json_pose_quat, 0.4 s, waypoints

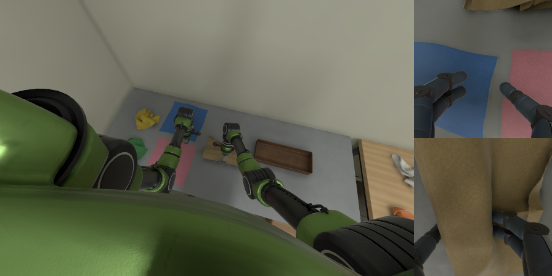R 430 5 826, 3 0 -100, 100 7 3, 58, tips 0 -58 145, 12 16 147, -12 17 147. L 461 254 887, 27 0 -96, -96 0 -27, 45, tips 0 32 146, 12 -30 147, -12 -31 147. Base. Head 18 66. Camera 92 20 1784, 39 13 -91, 30 -95 0
{"right": {"position": [0.430, 0.005, 0.826], "rotation": [0.009, 0.682, 0.731, 0.010], "gripper": 0.058, "thumb": [0.000, -0.058, 0.145], "index": [0.012, 0.016, 0.147], "middle": [-0.012, 0.017, 0.147]}, "left": {"position": [0.461, 0.254, 0.887], "rotation": [0.096, -0.700, 0.701, -0.097], "gripper": 0.045, "thumb": [0.000, 0.032, 0.146], "index": [0.012, -0.030, 0.147], "middle": [-0.012, -0.031, 0.147]}, "base": [0.000, 0.000, 0.000], "head": [0.310, 1.145]}

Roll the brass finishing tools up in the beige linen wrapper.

{"right": {"position": [0.431, 0.005, 0.851], "rotation": [0.046, 0.681, 0.730, 0.049], "gripper": 0.038, "thumb": [0.000, -0.047, 0.146], "index": [0.012, 0.007, 0.145], "middle": [-0.012, 0.007, 0.145]}, "left": {"thumb": [0.000, 0.031, 0.145]}}
